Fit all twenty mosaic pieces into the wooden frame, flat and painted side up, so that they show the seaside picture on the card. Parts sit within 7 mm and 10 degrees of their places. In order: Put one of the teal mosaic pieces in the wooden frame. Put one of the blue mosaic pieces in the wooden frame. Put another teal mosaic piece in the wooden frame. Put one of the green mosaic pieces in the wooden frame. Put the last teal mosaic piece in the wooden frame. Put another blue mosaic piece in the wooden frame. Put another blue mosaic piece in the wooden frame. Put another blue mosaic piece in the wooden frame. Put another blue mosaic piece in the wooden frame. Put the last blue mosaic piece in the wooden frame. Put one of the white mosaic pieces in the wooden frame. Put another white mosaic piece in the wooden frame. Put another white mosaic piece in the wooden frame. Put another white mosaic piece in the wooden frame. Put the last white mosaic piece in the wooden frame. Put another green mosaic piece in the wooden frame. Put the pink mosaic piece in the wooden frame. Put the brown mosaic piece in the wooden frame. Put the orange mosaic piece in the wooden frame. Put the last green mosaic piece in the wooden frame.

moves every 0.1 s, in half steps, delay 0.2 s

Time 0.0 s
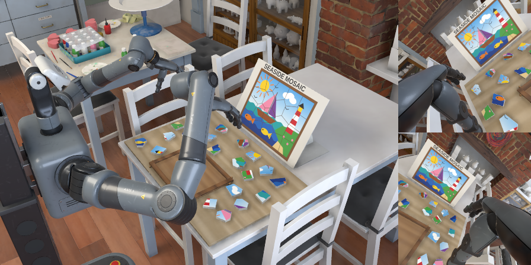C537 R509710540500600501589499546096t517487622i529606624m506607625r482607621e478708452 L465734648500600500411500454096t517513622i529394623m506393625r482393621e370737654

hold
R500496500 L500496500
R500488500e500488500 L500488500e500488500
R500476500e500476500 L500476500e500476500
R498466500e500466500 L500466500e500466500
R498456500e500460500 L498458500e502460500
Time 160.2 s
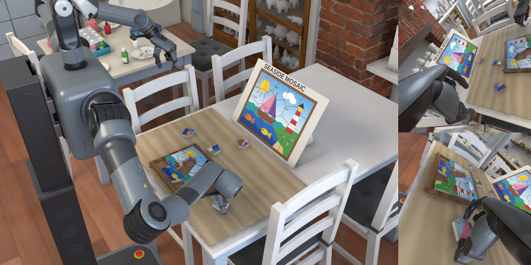C537 R509783527500600501500499600026t517517608i527575609m506544566r487540559e461704436 L461723672500600500404500529030t516485624i526422625m506456575r487460566e358647659

R462498593500572498500e378624599
R459498595500574498500m500501499r500501499
R459498595500574498500
R459498595499574498500
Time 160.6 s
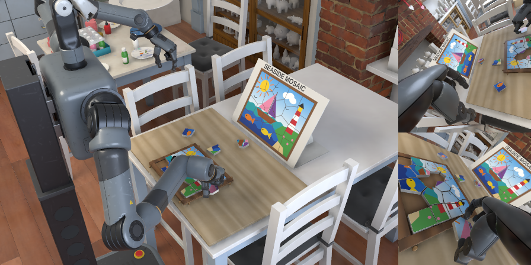C537 R501782546500600502548498588026t517517608i527575609m506544564r487541558e441728450 L461723672500600500404500529030t516485624i526422625m506456575r487460566e358647659

R457500594498572500500e435536632
R457498596498572500500e487524606
R459498595500570498500e520520600
R463504588500566498500e531514597
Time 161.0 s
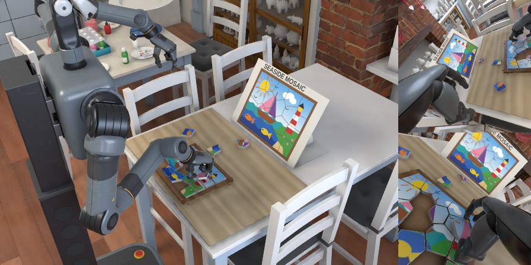C537 R493782564501600501583499555026t517517608i527575609m506545563r487542557e420741480 L461723672500600500404500529030t516485624i526422625m506456575r487460566e358647659

R468512577500558500500e535508591
R475512558500542500500e529502571
R485508535500526500500e518498544
R492504515500512500500e509498523
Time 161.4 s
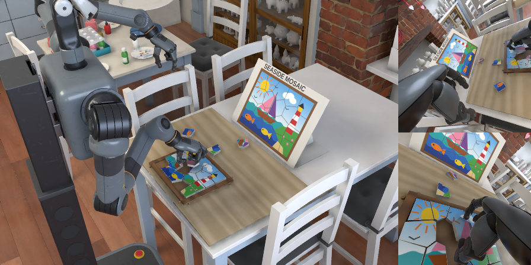C537 R484784585502600500600498502026t517517608i527575609m506545563r487542557e425744500 L461723672500600500404500529030t516485624i526422625m506456575r487460566e358647659

hold
hold
R500500500
hold
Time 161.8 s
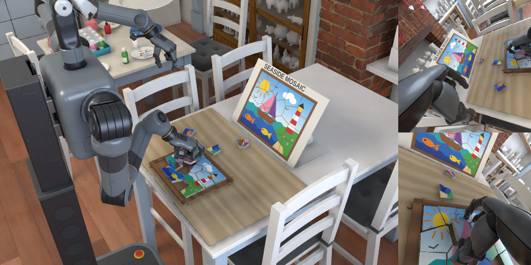C537 R482785589503600499599497490026t517517608i527575609m506545563r487542557e428744507 L461723672500600500404500529030t516485624i526422625m506456575r487460566e358647659

R498502501502498500500
R496504501502496499500e513502489
R496506499e520504485
R498510500500498498500e521504489
R500510502e518502492
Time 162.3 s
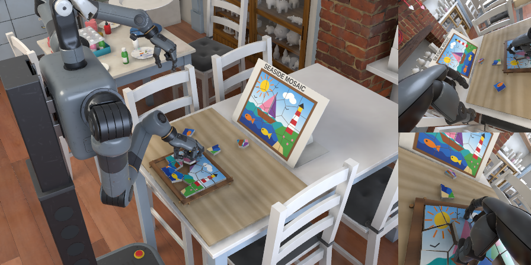C537 R481785590503600500600497492026t517517608i527575609m506545563r487542557e429744506 L461723672500600500404500529030t516485624i526422625m506456575r487460566e358647659

R500512500e518502492
R500510500e518502494
R500508500e516502494
R500504500e511500497
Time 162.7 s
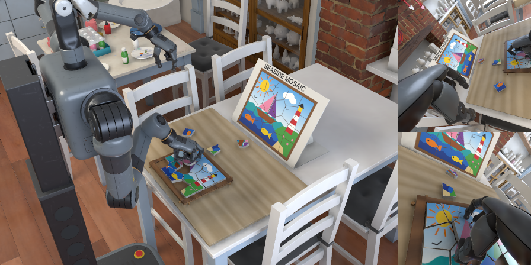C537 R481787590504600500600496492026t517517608i527575609m506545563r487542557e433745504 L461723672500600500404500529030t516485624i526422625m506456575r487460566e358647659

hold
hold
Rt502507499i499493498r500501500
Rt501503499i500497499
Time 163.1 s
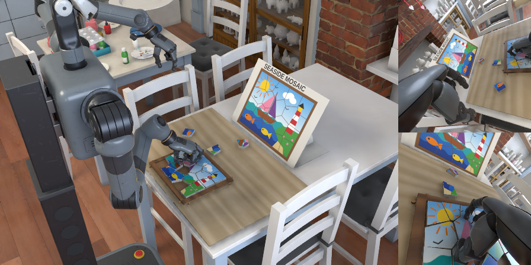C537 R481789590504600500600496492026t517517608i527575609m506545563r487542557e436745503 L461723672500600500404500529030t516485624i526422625m506456575r487460566e358647659

Rt500499500i500501500r500499500
Rr500499500
Rt499498500i500502500
Rt500498500i500503500m500499503r500499503
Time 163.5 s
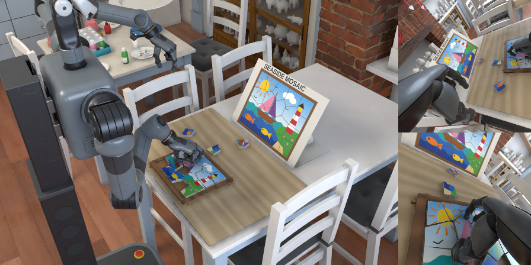C537 R481789590504600500600496492027t517517608i527575609m506545563r487542557e436745503 L461723672500600500404500529030t516485624i526422625m506456575r487460566e358647659

Rm500498507r500499505
Rm500498507r500500507
Rm500499507r500499506
Rm500501505r500500505
